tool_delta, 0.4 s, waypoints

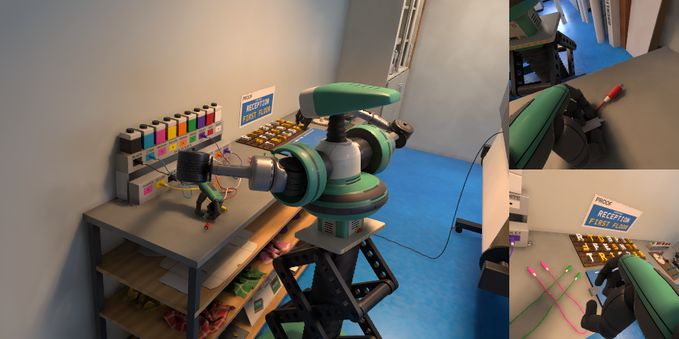R 257 535 1816, -24 97 9, -32 -17 93, 13, tips 17 27 106, 17 67 107, 6 43 74, -10 40 66, -21 39 60. L -111 758 1291, -18 92 -36, -89 1 46, 8, tips 18 -30 107, 18 -63 107, 6 -43 73, -10 -40 66, -22 -39 60. Base. Camera 756, 4 39 92, 100 -9 0

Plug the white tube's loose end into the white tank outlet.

R500501500t500500500i500499500m500500500r500500500l500500500 L491500499500500500494t500495498i500503499m500500500r500500498l501500498 B500500500
